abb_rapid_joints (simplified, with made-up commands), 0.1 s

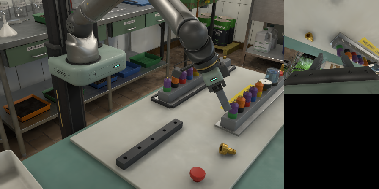R joints -4 51 -24 66 49 54 106, 774 -35 129, 39 28 -88, -63 77 -3, 55. Torso joints 530. Camera 1079 -722 542, -59 65 -48, 74 68 0
MoveAbsJ [-3.9,51.0,-23.8,65.7,49.3,53.6,105.7], v10, fine, tool0;
g_MoveTo 54.6;
Set_torso [530.1];

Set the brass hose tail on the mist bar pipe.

MoveAbsJ [2.7,57.0,-21.6,56.4,52.6,55.7,105.5], v400, fine, tool0;
g_MoveTo 54.1;
